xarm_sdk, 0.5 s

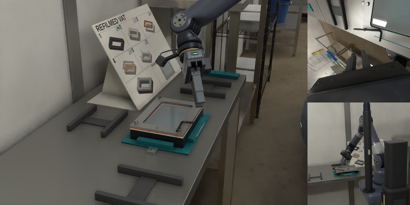R 433 264 987, -36 60 -71, 25 -67 -69, 19. Base. Camera 220 1150 1382, 33 -85 -40, -94 -35 -1
arm.set_servo_cartesian([433.0, 264.3, 987.3, -135.8, 5.2, 25.8])
arm.set_gripper_position(144)
base.move(0.0, 0.0, 0.0)

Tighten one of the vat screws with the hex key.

arm.set_servo_cartesian([453.6, 254.2, 972.1, -139.7, 40.5, -18.6])
base.move(0.0, -0.2, 0.0)
